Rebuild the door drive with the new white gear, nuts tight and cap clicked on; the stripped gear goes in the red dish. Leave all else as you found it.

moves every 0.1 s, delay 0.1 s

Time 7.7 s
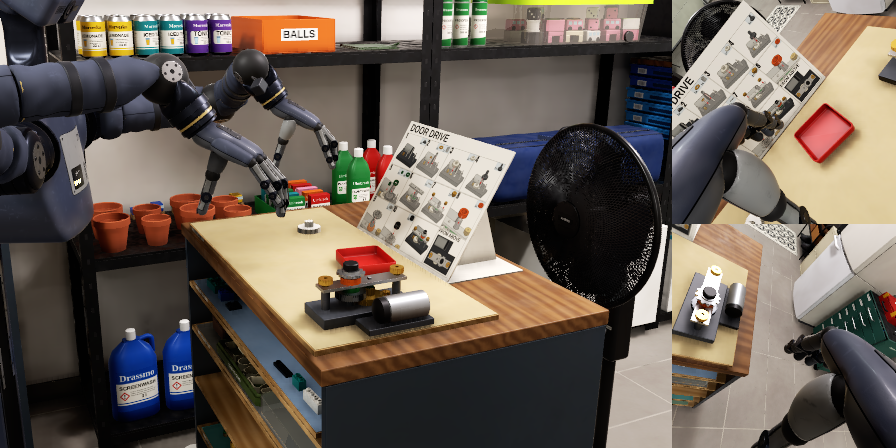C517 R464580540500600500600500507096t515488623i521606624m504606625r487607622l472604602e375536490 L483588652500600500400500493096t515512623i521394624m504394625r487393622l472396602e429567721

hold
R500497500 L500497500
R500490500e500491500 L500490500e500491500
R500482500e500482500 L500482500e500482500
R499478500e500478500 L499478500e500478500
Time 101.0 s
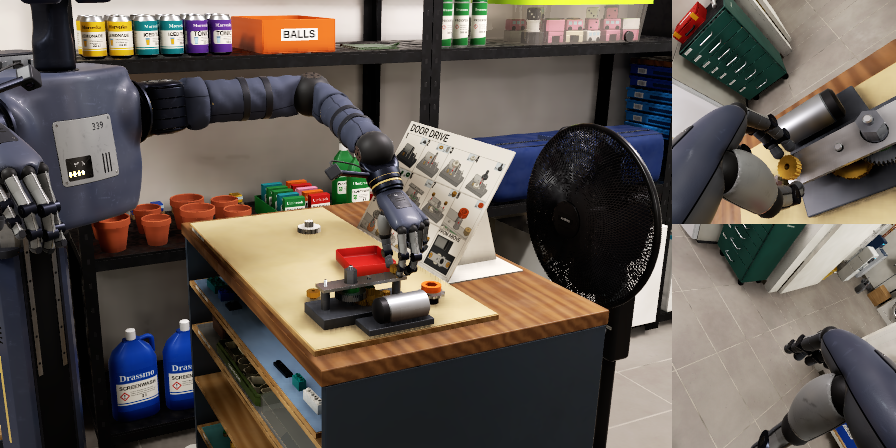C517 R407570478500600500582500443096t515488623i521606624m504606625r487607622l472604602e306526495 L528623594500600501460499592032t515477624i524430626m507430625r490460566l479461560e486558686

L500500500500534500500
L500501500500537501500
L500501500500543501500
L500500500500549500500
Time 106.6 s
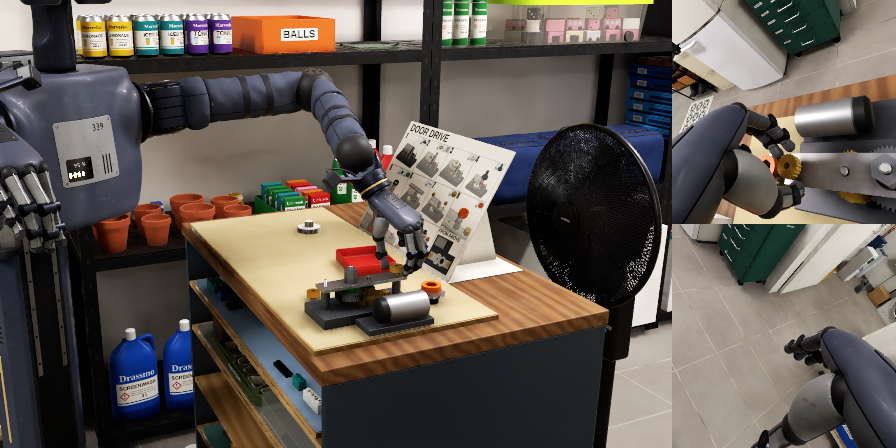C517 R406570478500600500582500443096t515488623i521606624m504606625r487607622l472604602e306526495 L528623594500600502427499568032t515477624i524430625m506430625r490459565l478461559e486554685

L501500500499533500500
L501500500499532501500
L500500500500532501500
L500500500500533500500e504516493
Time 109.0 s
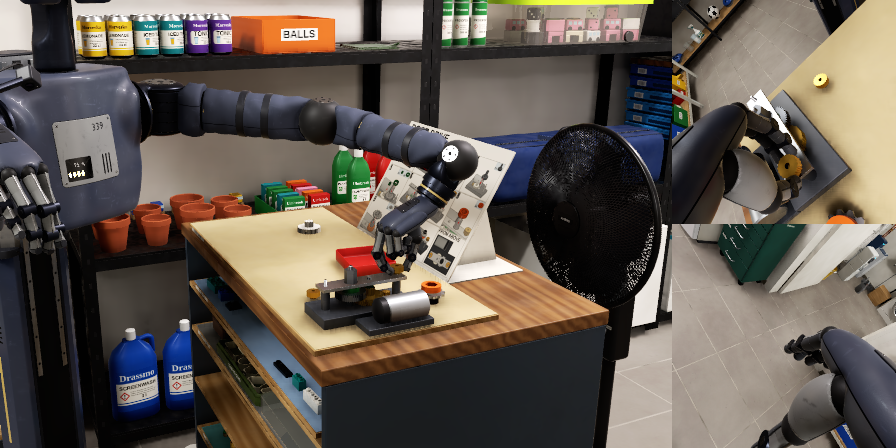C517 R406570478500600500582500443096t515488623i521606624m504606625r487607622l472604602e306526495 L528623594501600502591499541018t514471624i524437625m507438625r490460561l479460555e493565649

L501500501499445499500t502487497r500500497l500500498
L500500501499443499500
L500500501499445499500r500499498l500499498e487491557
L501500501498447499500
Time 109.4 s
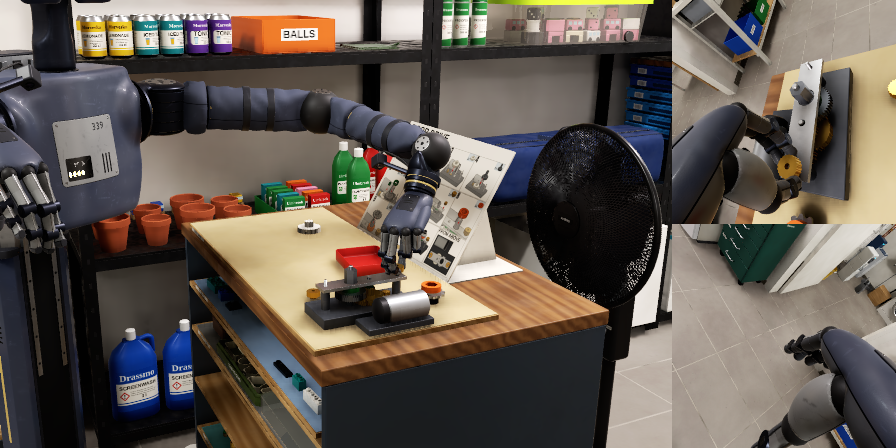C517 R406570478500600500582500443096t515488623i521606624m504606625r487607622l472604602e306526495 L528623594501600502533498594018t514471624i524438625m507438625r490460558l479460553e490562675

L501500500498454500500e489485533
L500500500499462500500r499499498l500499499
L500500500500466499500
L500500500499466499500
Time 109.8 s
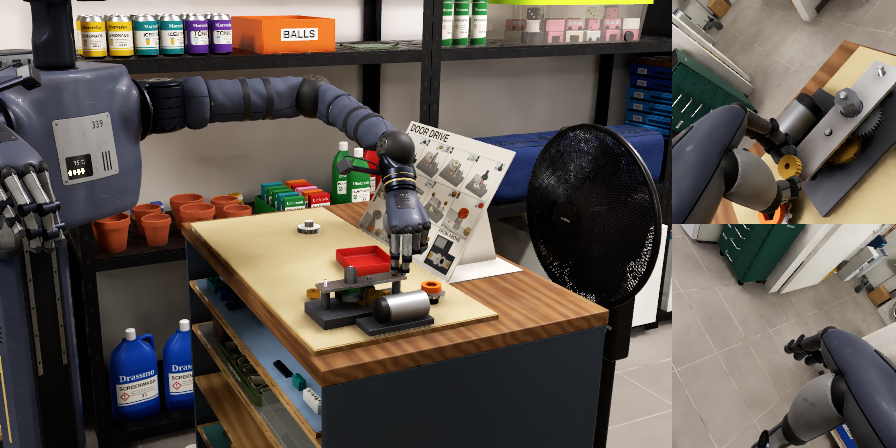C517 R406570478500600500582500443096t515488623i521606624m504606625r487607622l472604602e306525495 L528623594500600502473499596018t514471624i524438625m507438625r490459556l478459551e487556685

L500500500499466500500r500498499e498488503
L500500500500467500500
L500500500500467500500e502492494
L500500500500464500500
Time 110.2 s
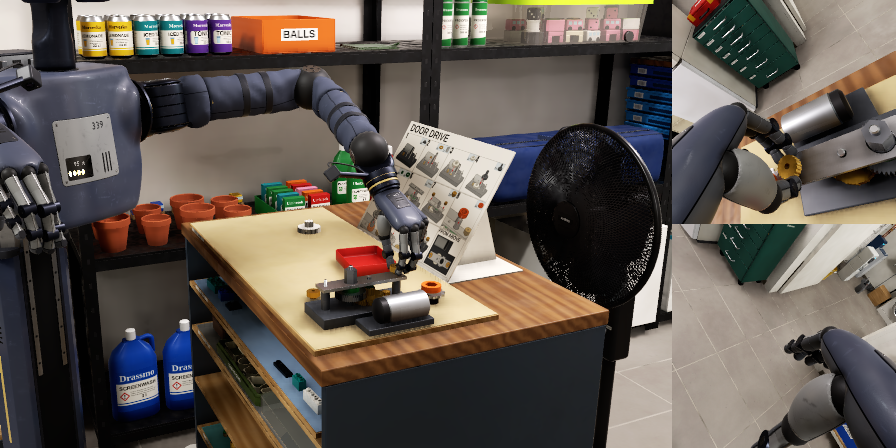C517 R407570478500600500582500443096t515488623i521606624m504606625r487607622l472604602e306526495 L528623594500600501431499572018t514471624i524438625m507438625r490457556l478458551e486552685

L500500500500460499500t504487497
L500500500500456499500
L500500500500449500500e512497463
L500500499500444500500
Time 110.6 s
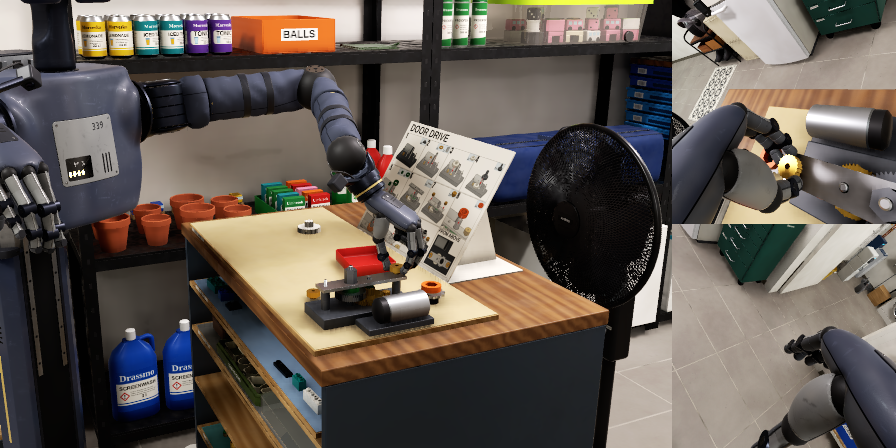C517 R407570478500600500582500443096t515488623i521606624m504606625r487607622l472604602e306526495 L528623594500600500401500515018t515471624i524438625m507438625r490457556l478458551e490552675

L500500499501444500500
L500500499501447500500e508503450
L500500499501458500500
L500500499500471500500t502489497i499505498m499505498
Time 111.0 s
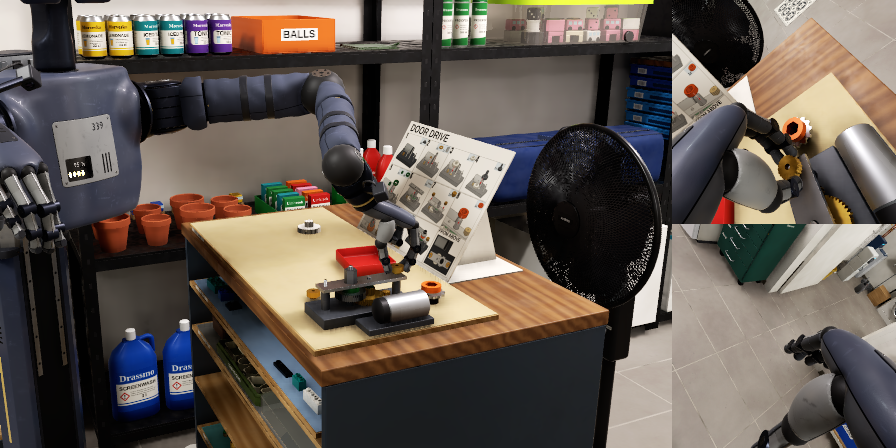C517 R406570478500600500582500443096t515488623i521606624m504606625r487607622l472604602e306526495 L528623594500600501417501444018t515471625i524438625m507438625r490457556l478458551e493553656

L500500500500484500500t501496499i500502499m500502499
L500500500t501501500i500499500m500499500
Lt501502500i500497500m501498500
L500500500500502501500t501503500i500496500m500497500
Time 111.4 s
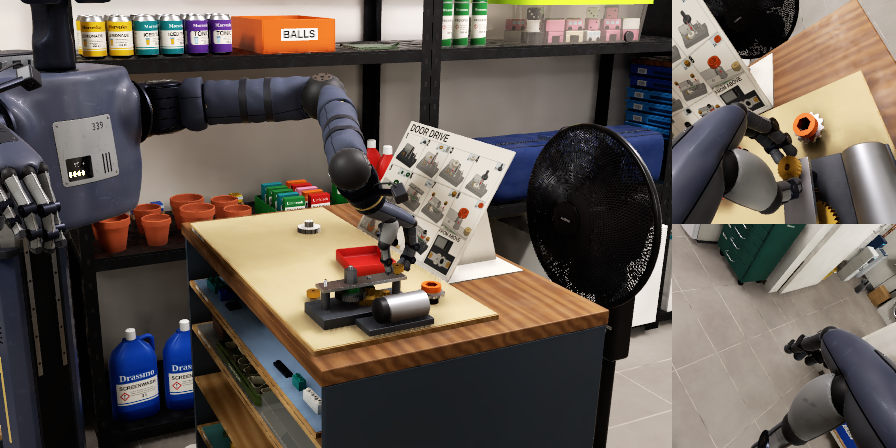C517 R407570478500600500582500443096t515488623i521606624m504606625r487607622l472604602e306526495 L528623594501600501426501433022t515473625i524436625m506436625r490457556l478458551e493554653

L500500500500510501500t501504500i500496500m500496500
L500500500500521500500i500495500m500494500r500502504l500501502
L500500500500535500500t500502500m500496500l500502505e497493529
L500500501500547501500r500502507l500501504
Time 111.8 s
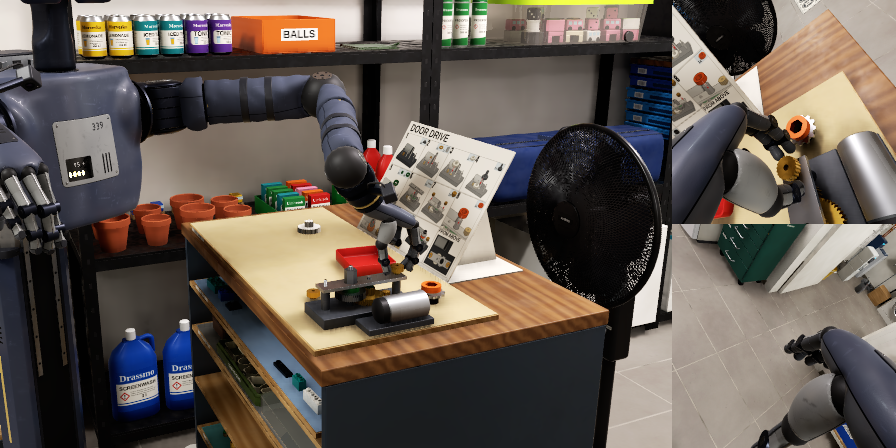C517 R407570478500600500582500443096t515488623i521606624m504606625r487607622l472604602e306526495 L528623594500600501409501459031t515477625i524431625m507430625r490459559l478460554e493552660

L499500501500554501500r500500504
L499500501500556500500r500500504l501500502e488499548
L500500501500553500500
L500500500500548500500r500500502l500500502e489496530
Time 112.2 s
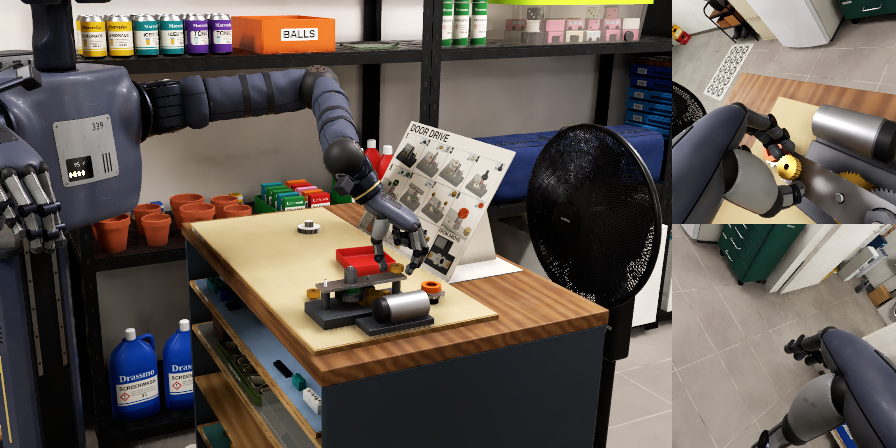C517 R407570478500600500582500443096t515488623i521606624m504606625r487607622l472604602e306526495 L528623594500600502407499537032t515477625i524430625m507430625r490459564l479460557e489552679

L500500500499543501500r500500502l500500502
L500499500499538501500
L501499501499534500500
L501499500499531500500l501501501
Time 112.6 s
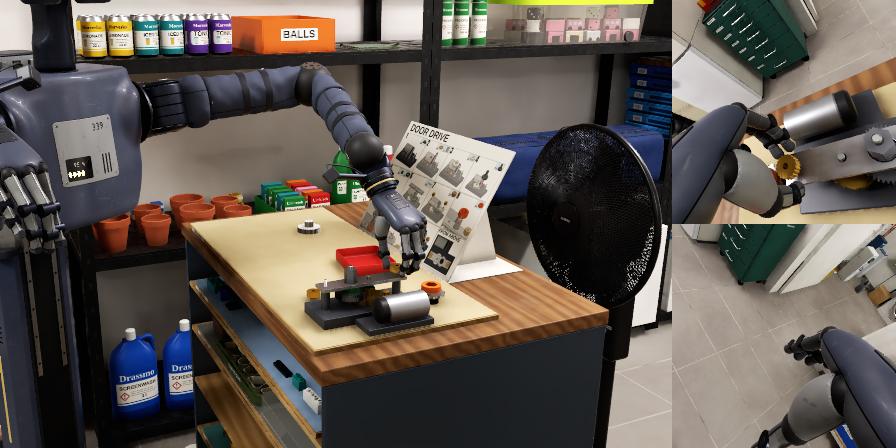C517 R406570478500600500582500443096t515488623i521606624m504606625r487607622l472604602e306526495 L528623594500600502443499582032t515477625i524430625m507430625r490459566l478460559e486551685

L501500500500531500500
L501500500500532500500e502516498
L500500500500533501500e504522494
L500501500500535501500
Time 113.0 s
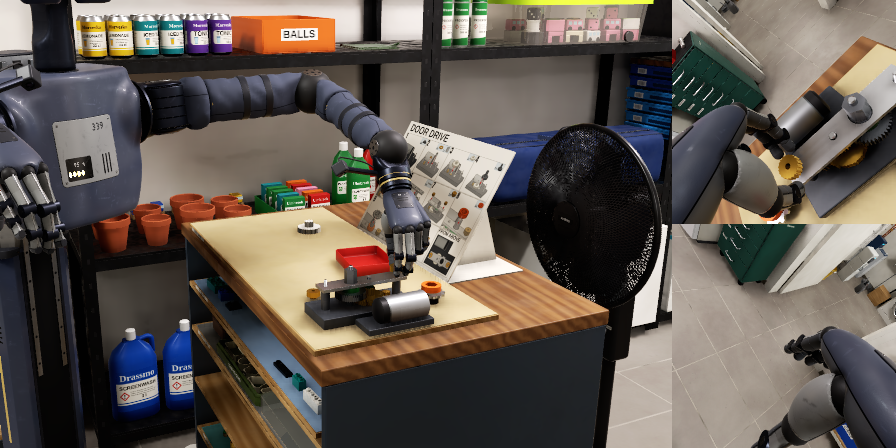C517 R406570478500600500582500443096t515488623i521606624m504606625r487607622l472604602e306526495 L528623594500600501486499599032t515477625i524430625m507430625r490459566l479461560e487558684

L500501500500541500500
L500500500500546500500
L500500499500551501500
L500500499501556500500e513506440
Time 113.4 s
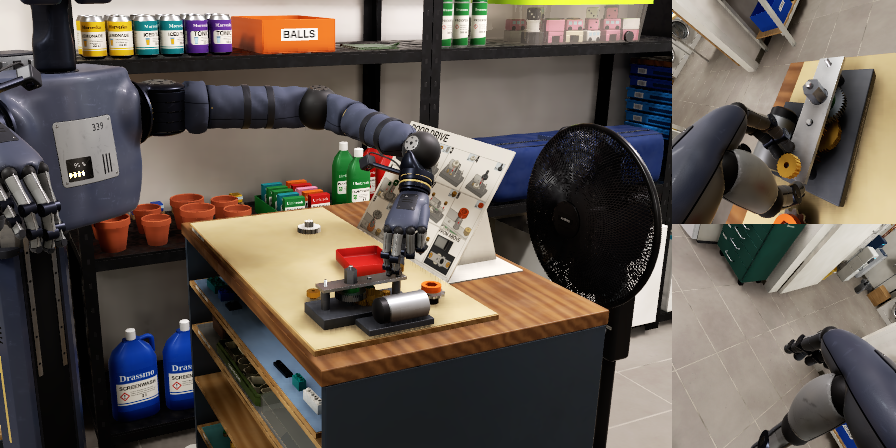C517 R407570478500600500582500443096t515488623i521606624m504606625r487607622l472604602e306526495 L528623594500600501550499586032t515477625i524430625m507430625r490459566l479461560e491564670

L500500499501557500500
L500500500501555500500t500497499i500501500m500501500
L499500500501545500500t500494499i500509500m500509500
L500499500501532500500t500495500i500509500m500509500
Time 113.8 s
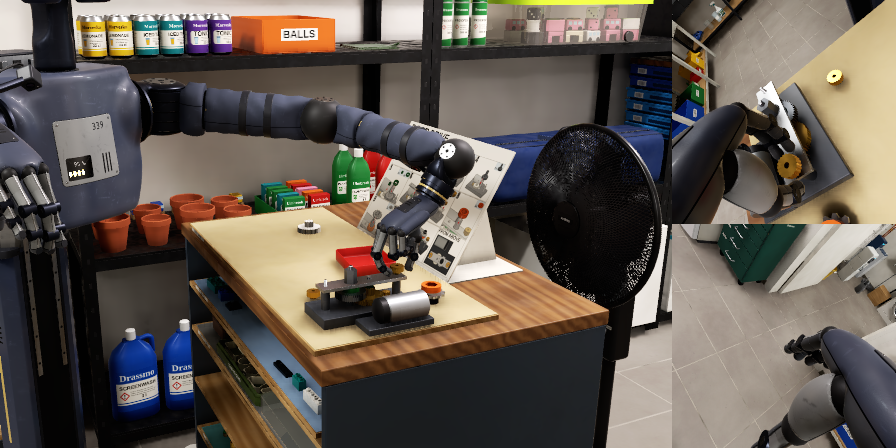C517 R407570478500600500582500443096t515488623i521606624m504606625r487607622l472604602e306526495 L528623594500600499596500526027t515474624i524433625m507433625r490459566l479461560e493565645

L500500501502519500500i500505500m500505500
Lt499500500i499500500m500499500
L501500501t500494498i499502499m500501499r500500498l500500499
L501500501t501489497i499505498m499504498r500500497l500500497
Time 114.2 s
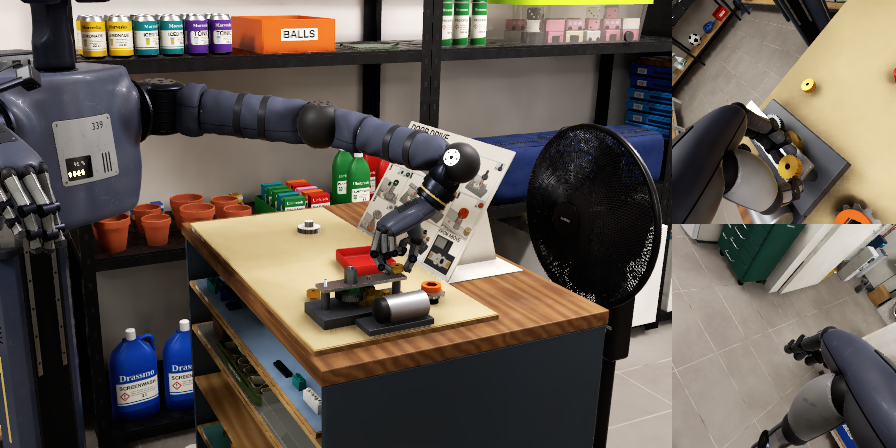C517 R407570478500600500582500443096t515488623i521606624m504606625r487607622l472604602e306526495 L528623594500600501600500510021t515472624i523436625m507437625r490459566l479461559e492565638

Lt501492498i500504498m500504498r500500497l501500497
Li499506499m500505499r500500497
L500499501500497500500r500500497l501499497
L500500501500489499500r500500497e502497516
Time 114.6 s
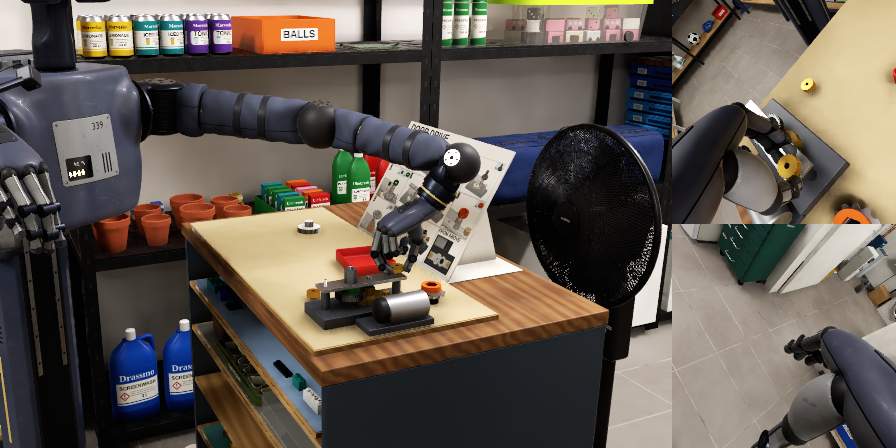C517 R406570478500600500582500443096t515488623i521606624m504606625r487607622l472604602e306526495 L528623594500600501599500512019t515471624i524437625m506438625r490459562l480461556e492565638

L500500501500477499500t500492498r500500497l500500498
L501500501500462499500r500500497l500500498e502497547
L501500501499451500500t502490498m500505498l500500498
L501500501499444499500t502488497i499506498m499506497r500499498l500499498
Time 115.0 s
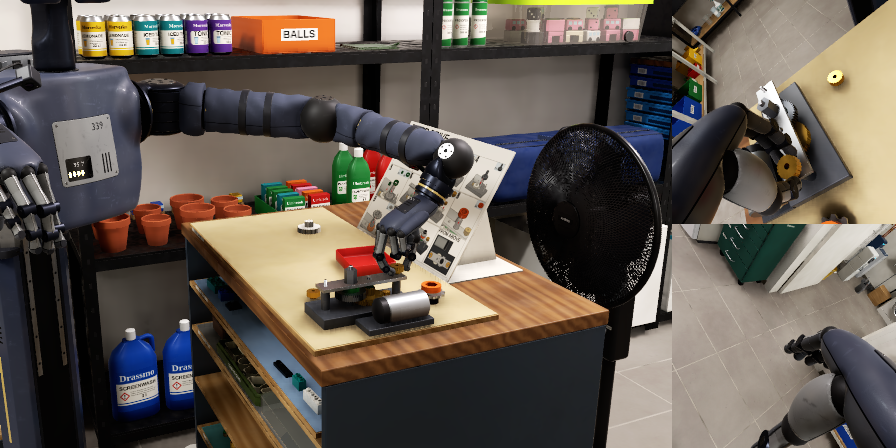C517 R406570478500600500582500443096t515488623i521606624m504606625r487607622l472604602e306526495 L528623594500600502581499559019t514471624i523437626m507438625r490460558l479460553e493564656

L501500501499442499500e489494566
L501500501498444499500i499507498r499499498l500499499
L501500501498448499500t502488497m500506498r499499499l500499499e488485544
L500499500499455499500
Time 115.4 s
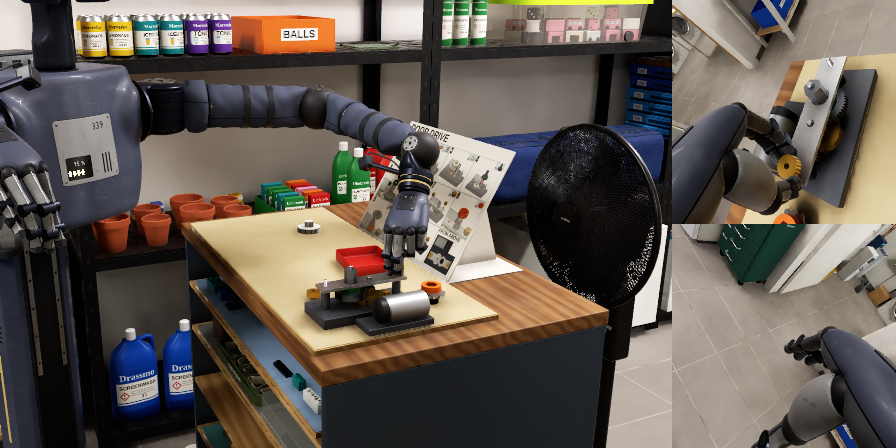C517 R406570478500600500582500443096t515488623i521606624m504606625r487607622l472604602e306526495 L528623594500600502513498599018t515471624i524437625m506438625r490458557l479459551e489560679

L500499500499462500500
L500500500499465500500r500499499
L500500500499466499500t502491498i499506498m500505498
L500500500499467499500t502492498i499505498m500504498e498484502
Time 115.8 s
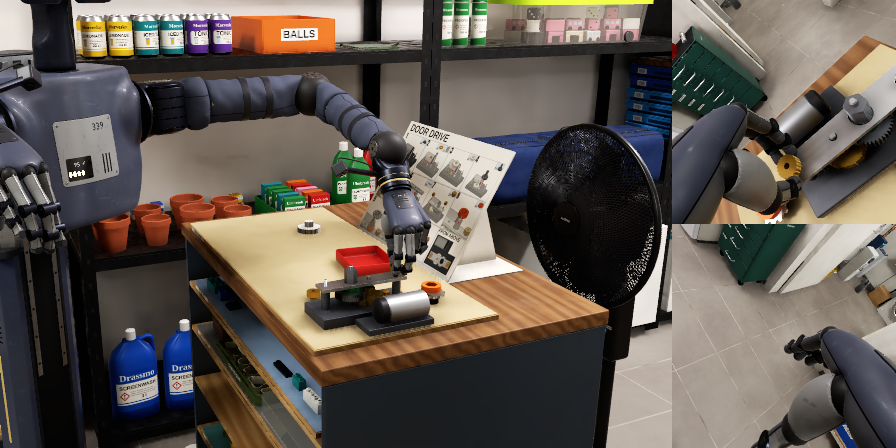C517 R407570478500600500582500443096t515488623i521606624m504606625r487607622l472604602e306526495 L528623594500600501466499594018t514471624i524437625m506438625r490458556l478459551e486556685

L500500500500468500500t502490497i499506498m500505498
L500500500500467500500t503488497i499507498m500506498
L500500500500462500500t502490497i499506498
L500499500500458499500t503488497i499507498
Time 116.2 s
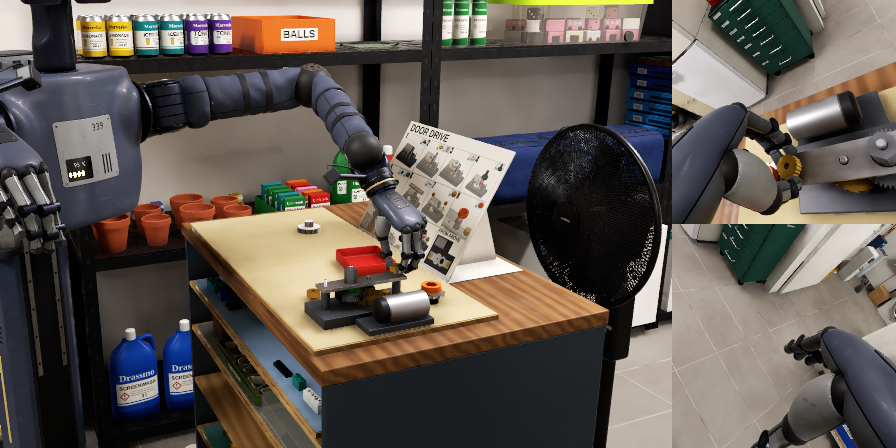C517 R407570478500600500582500443096t515488623i521606624m504606625r487607622l472604602e306526495 L528623594500600501420499560018t515471624i524437625m506438625r490457556l478459551e487552683

L500500499500454499500t502488497e510496473
L500500499500448500500
L500499499500443500500
L500500499500443499500e510500450
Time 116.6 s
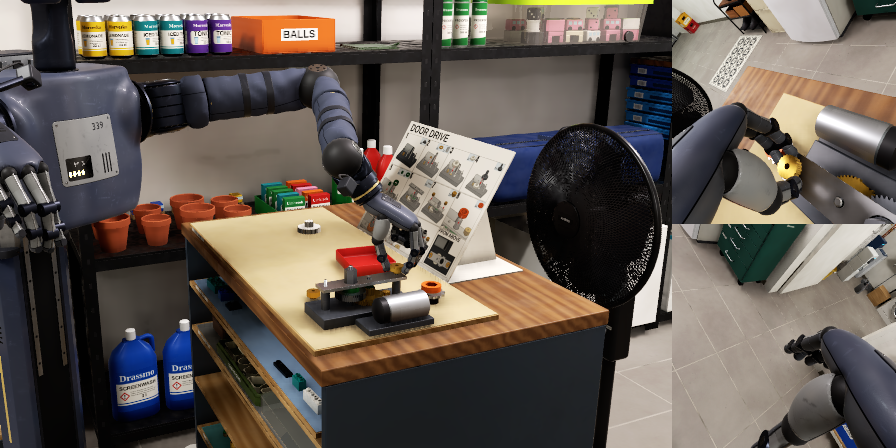C517 R406570478500600500582500443096t515488623i521606624m504606625r487607622l472604602e306526495 L528623594500600500401500490018t514471624i524438625m506438625r490457556l478459551e491552669

L500500499501449499500
L500499499501461500500
L500499500500474501500t503492498i499503499m500504499
L500500500500486501500t501498500i500501500m500501500
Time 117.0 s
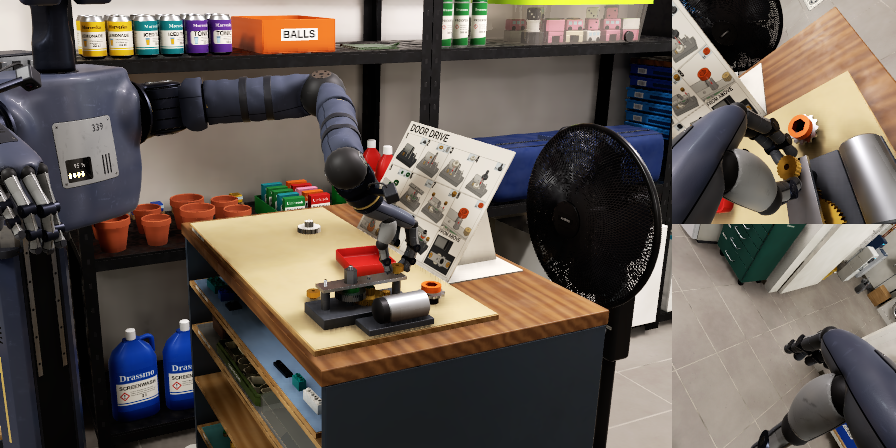C517 R407570478500600500582500443096t515488623i521606624m504606625r487607622l472604602e306526496 L528623594501600500423501436018t514471624i524438625m506438625r490457556l478459551e493553654

Lt500501500i500499500m500499500
Lt500502500i500497500m500497500
L500500499500504500500t500503500i500496500m500497500
L500500500500513500500t501504500i500494500m500494500r500500501l500500501
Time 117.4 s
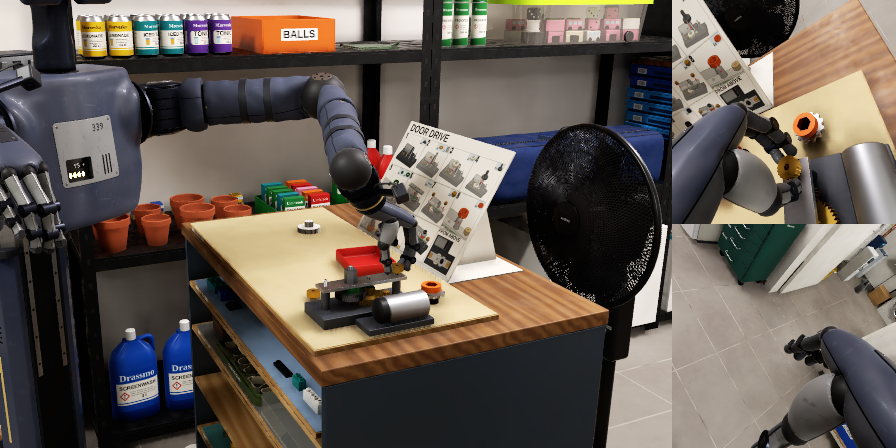C517 R407570478500600500582500443096t515488623i521606624m504606625r487607622l472604602e306526496 L528623594501600501424501435024t514474624i524435625m506435626r490457556l478459551e493553653

L500500501500524501500t501502500r500500503l500501503e499495518
L500500501500537501500t501501500i500497500m500496500r500501503l501503504
L499500500500548500500r500502506l501502505e494495541
L499501501500555500500r500501504
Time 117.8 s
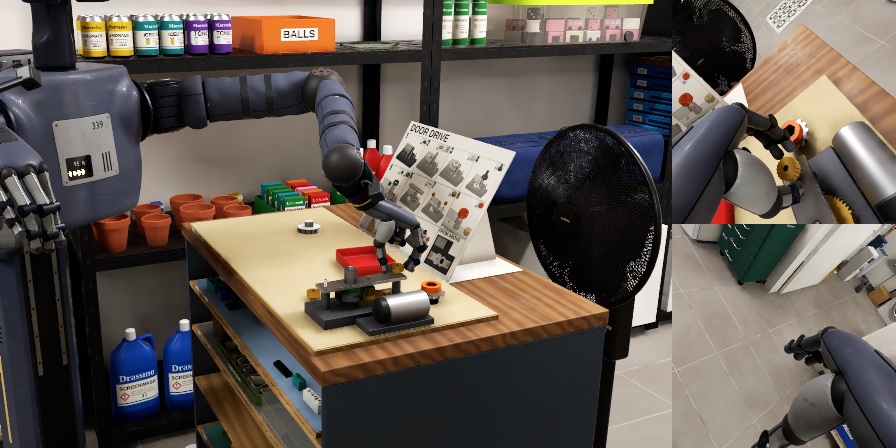C517 R406570478500600500582500443096t515488623i521606624m504606625r487607622l472604602e306526495 L528623594500600501402500480031t514476624i524430625m506430626r490459560l479461555e492551666

L499499500500556501500i500499500r500500504
L500500501500552501500r500500502l500500502e488500538
L500500500499548500500r500500502e489495529
L500499500499542500500r500500502l500500502
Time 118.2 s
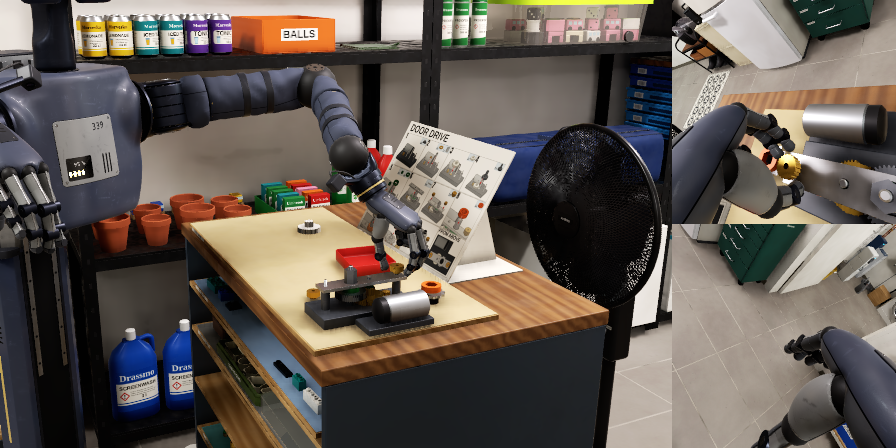C517 R407570478500600500582500443096t515488623i521606624m504606625r487607622l472604602e306526495 L528623594500600502417499555032t515477624i524430625m506430626r490459564l479461558e487551682

L500499500499536501500
L501500501500533501500r500501501
L501500501500532500500
L501499500499532500500
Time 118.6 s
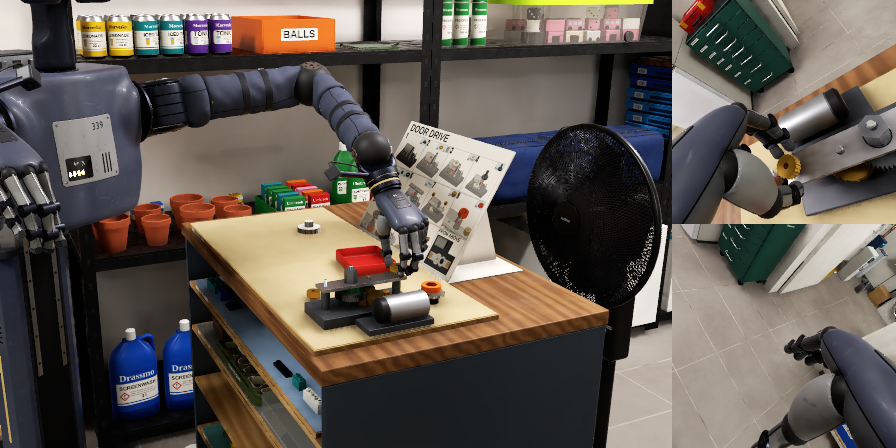C517 R407570478500600500582500443096t515488623i521606624m504606625r487607622l472604602e306526495 L528623594500600502455498589032t515477624i524430625m506430626r490460566l478461559e486552685

L500500499499532500500e503521497
L500500500500533500500
L500501501500536501500
L500500500500542501500
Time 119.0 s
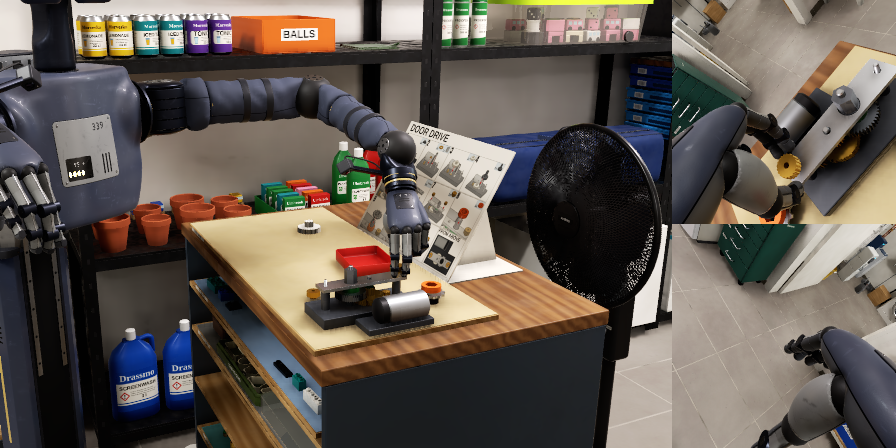C517 R407570478500600500582500443096t515488623i521606624m504606625r487607622l472604602e306526495 L528623594500600501503499600032t515477624i524430625m506430626r490460566l478461559e488559681

L500500500500547500500
L500500499500552500500
L500500499501556500500e512505439
L500500499501557500500
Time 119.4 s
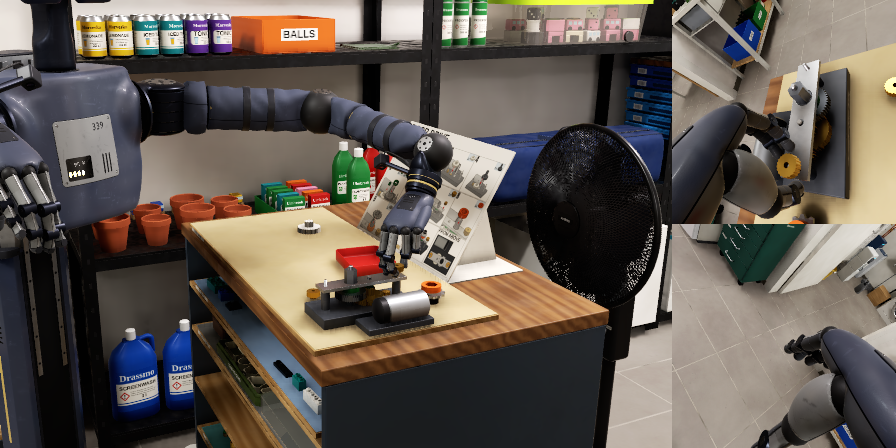C517 R407570478500600500582500443096t515488623i521606624m504606625r487607622l472604602e306526495 L528623594500600500563500578032t515477624i524430625m506430626r490460566l478461559e492563669

L500499500501554500500t500497500i500503500m500504500
L499500500501542500500t500490500i500510500m500506500
L500500500502529500500i500507500
L501500501502516500500t500501500i499505500m500506500
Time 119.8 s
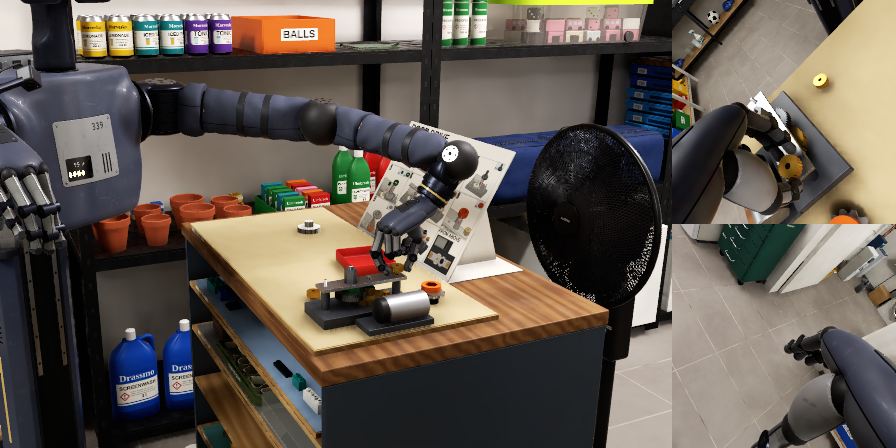C517 R407570478500600500582500443096t515488623i521606624m504606625r487607622l472604602e306526495 L528623594500600500599500515021t515472625i524436626m506435626r490460566l478461559e493565640

L500499501t501498499i499501499m500502499
L500500501501501499500t501492498i499504499m500503499r500500498l501500499
Lt501485496i499506498m500504497r500500497l501500497
Lt501485496m500505498r500500497
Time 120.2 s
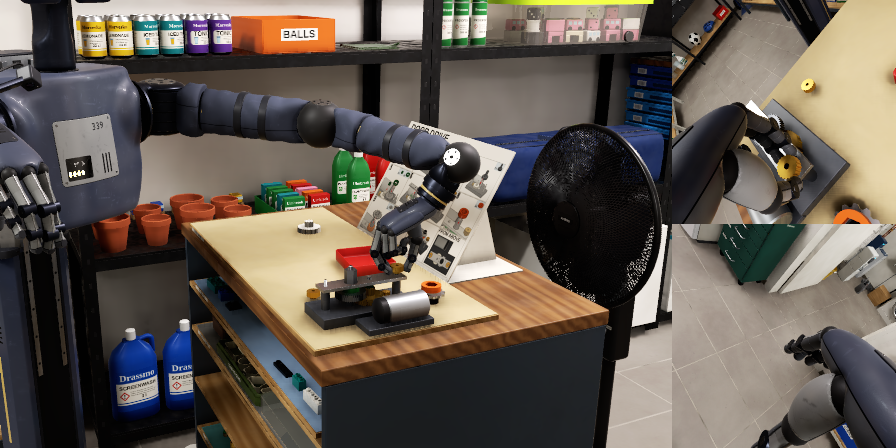C517 R407570478500600500582500443096t515488623i521606624m504606625r487607622l472604602e306526495 L528623594500600500599500510019t515471624i524437625m506437625r490460564l479461558e492565638

L500499500500491500500i499507498m500506498r500500497l501500497
L500499500500481499500r500500497e504497522
L500500500500467499500r500500497l501499498
L500500501500454499500r500500497l500500498e501498557
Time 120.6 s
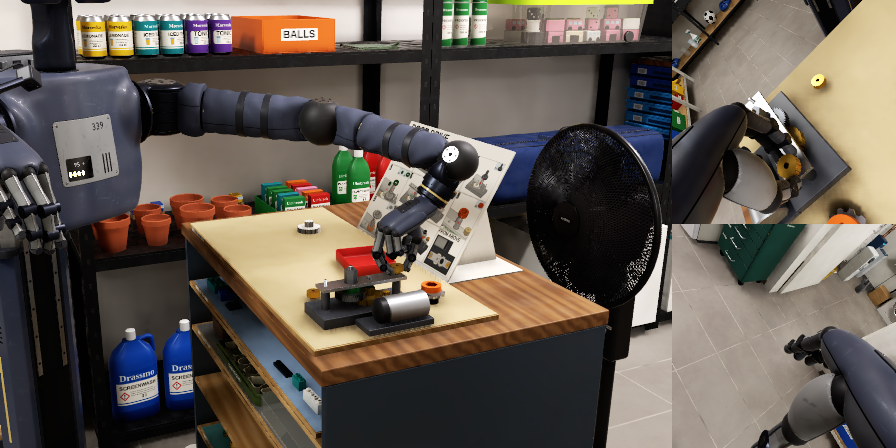C517 R407570478500600500582500443096t515488623i521606624m504606625r487607622l472604602e306526495 L528623594501600501593499537018t515470624i524437625m506437625r490460560l479461555e493564648

L500500501499446499500
L500499501499443499500r500499498l500499498e492494565
L500499500499445500500
L501500500498448499500
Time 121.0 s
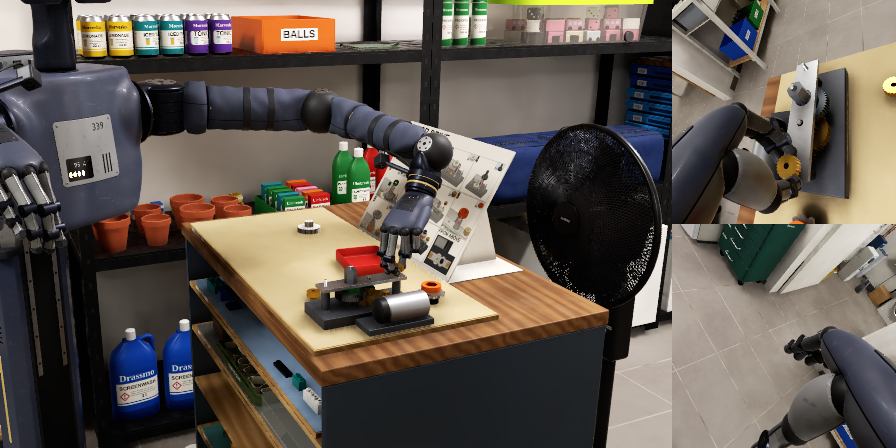C517 R407570478500600500582500443096t515488623i521606624m504606625r487607622l472604602e306526495 L528623594500600502537498593018t514470624i524437625m506437625r490459558l479460552e491562673

Re500499500 L500500500498454499500t502486496r499499498l500499499e488485535
L500499500499461499500
L500499500499466500500
L500500500499467500500r500498499l500499499
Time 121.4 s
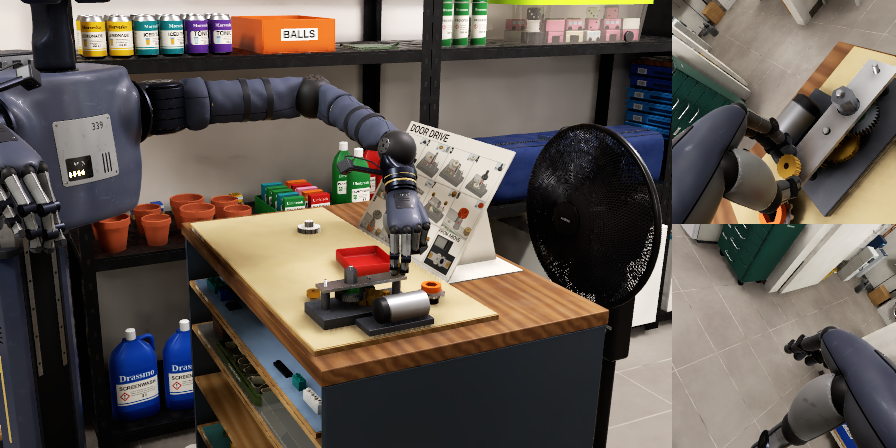C517 R406570478500600500582500443096t515488623i521606624m504606625r487607622l472604602e306526495 L528623594500600501478499597018t514470624i524437625m506437625r490459556l479459551e487557685

L500500500500467500500e498487503
L500499500500468500500e500483497
L500500500500468500500
L500500500500466500500
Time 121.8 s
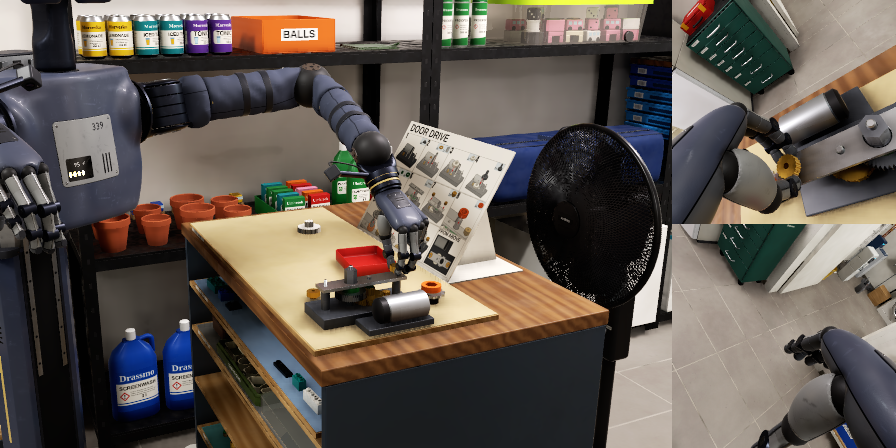C517 R407570478500600500582500443096t515488623i521606624m504606625r487607622l472604602e306526496 L528623594500600501435499576018t514470624i524437625m506437625r490457556l478458551e486551685

L501499500500462500500
L501499500500458499500
L501500499500453499500e511498469
L501500499500447500500
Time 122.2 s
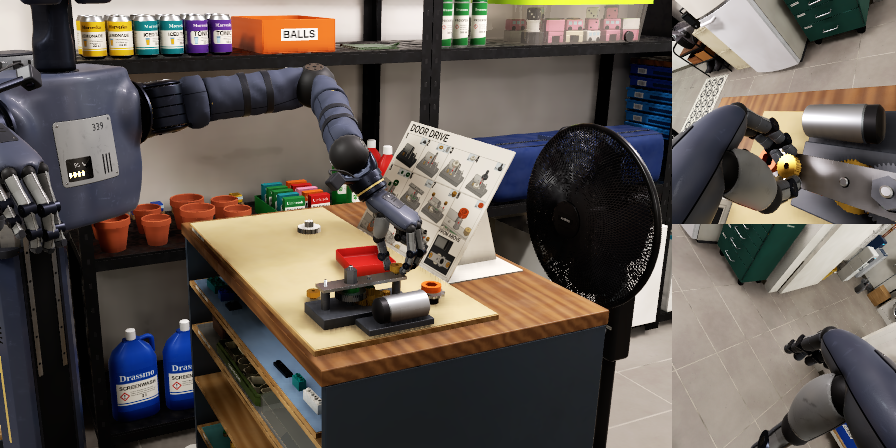C517 R406570478500600500582500443096t515488623i521606624m504606625r487607622l472604602e306526496 L528623594500600501403500525018t514470624i524437625m506437625r490457556l478458551e489551677

L501499500500444500500e512499450
L501499500500444499500
L501500500500452499500
L500499500500465500500e503503467
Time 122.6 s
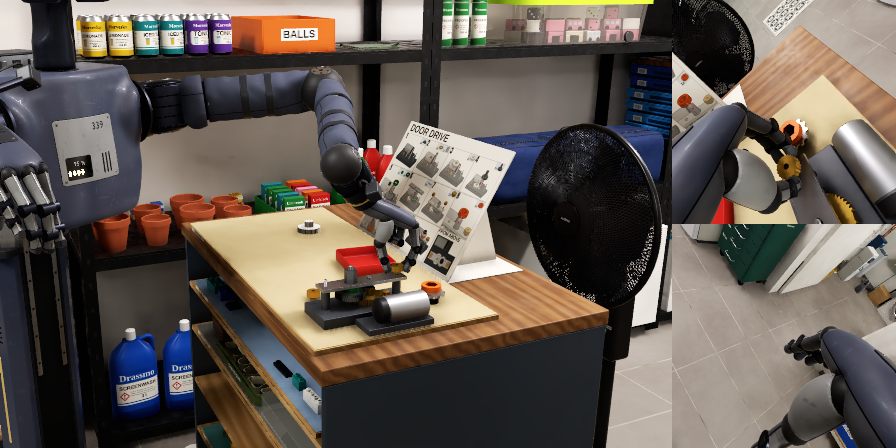C517 R406570478500600500582500443096t515488623i521606624m504606625r487607622l472604602e306525495 L528623594501600500414501449018t513471624i524438625m506437625r490457556l478458551e493552658

L500499500501478501500t502493498i500503499m500503499
L500499500500489501500t501500500i500501500m500501500
L500500500t500501500i500498500m500499500
L500500500500501500500t500503500i500497500m500497500
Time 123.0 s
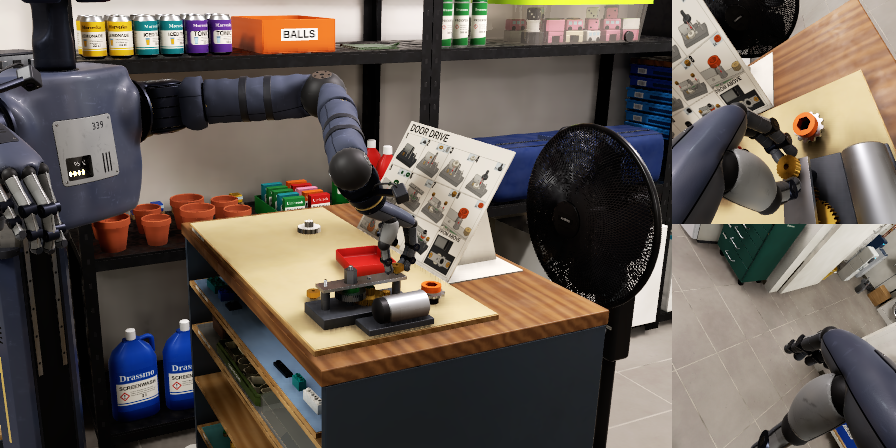C517 R407570478500600500582500443096t515488623i521606624m504606625r487607622l472604602e306525495 L528623594500600500426501432021t513472624i524437625m507436626r490457556l478458551e493552652

L500500500500507500500t501503500i500496500m500496500
L500500500500515500500t501505500i500495500m500494500r500501502l500501501
L500500501500528500500t501503500i500496500r500503503l501503503
L500500501500541501500t501501500i500497500r500502506l500501504e496494534
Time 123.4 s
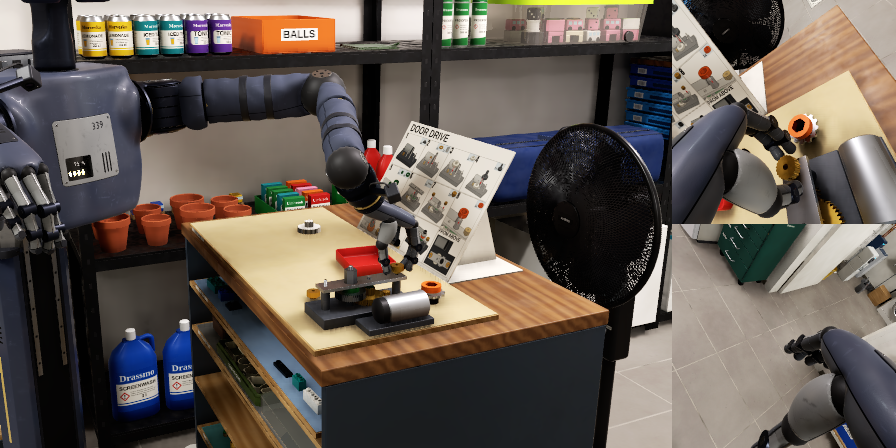C517 R407570478500600500582500443096t515488623i521606624m504606625r487607622l472604602e306525495 L528623594501600501412501452031t514477624i524431625m507430626r490459557l478459552e493552658

L499500501500551501500r500501504l500501503
L499500501500556500500l500501505
L499500501500555500500r500500502e488501544
L500500500500550500500l501500504
